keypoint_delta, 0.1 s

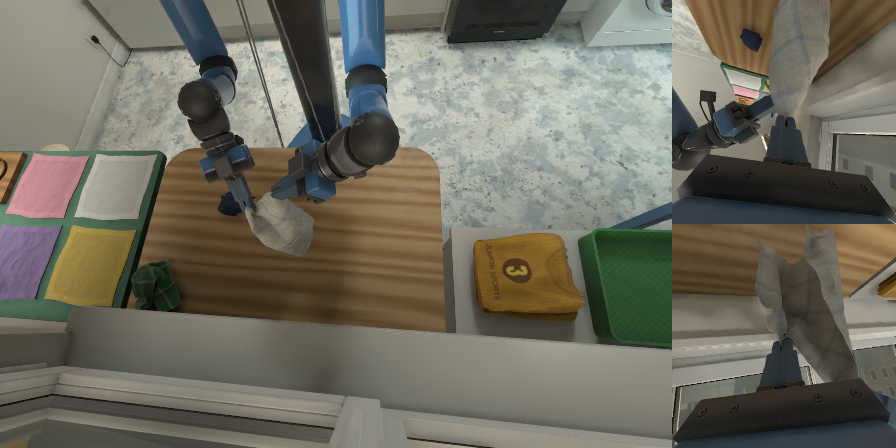R -268 590 250, 24 63 -73, 95 -1 31, 2. L -171 520 246, -81 58 -8, 10 0 -100, 2. Base. Camera 1028, -11 94 32, 99 12 0

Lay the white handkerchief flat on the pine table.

R499502500483500496514501506 L501499500499499495498499504 B500500500
